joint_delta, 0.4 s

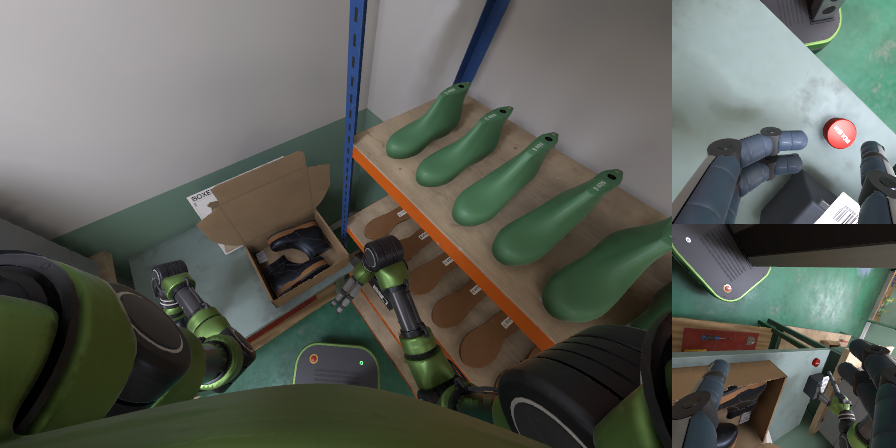R joints -25 -11 121 5 -99 -120, 308 -7 1062, -44 48 -76, -72 32 62, 110, tips 0 -64 151, 12 69 147, -12 59 147. L joints 52 1 83 -38 -107 -76, 222 508 901, -11 -15 -98, -96 29 6, 55, tips 0 82 143, 12 10 131, -12 9 131. Torso joints 826. Base. Camera 100 7 1817, 52 4 -85, 7 -100 0

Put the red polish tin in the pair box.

R500500500500500500501t500499500m500500500 L563526436490480660499t500500499i500500500m500501500 B500500500
